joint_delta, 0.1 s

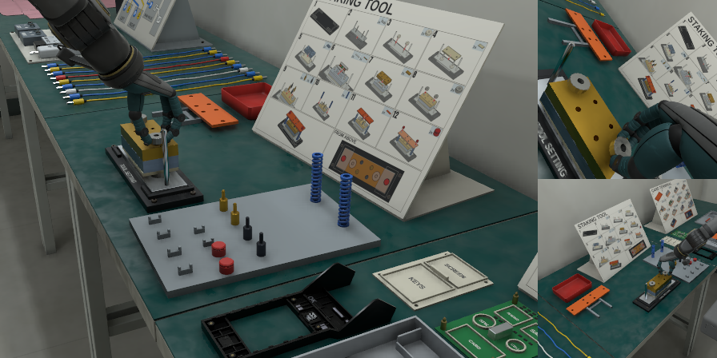R joints 76 50 72 137 -117 27 72, 433 5 87, -1 0 -100, 97 23 -1, 17, tips 12 26 104, 19 55 105, 4 55 104. Torso joints 582. Base. Camera 176 -869 434, 42 81 -42, 89 -46 1

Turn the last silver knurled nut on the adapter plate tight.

R455544528520453709733485t505520492i499483494m500495498 B500500500
